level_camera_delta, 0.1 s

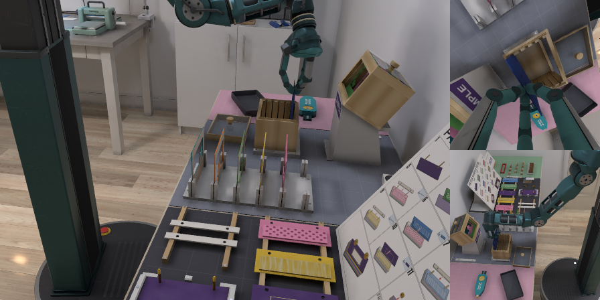R 200 368 1009, -5 100 0, -38 -2 92, 0, tips 0 -6 152, 8 5 153, -6 4 152. Base. Camera 535, 1 49 87, 100 -3 0

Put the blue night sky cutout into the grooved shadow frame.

R500532500500500500512t500516491i477487483m520488485 B500500500
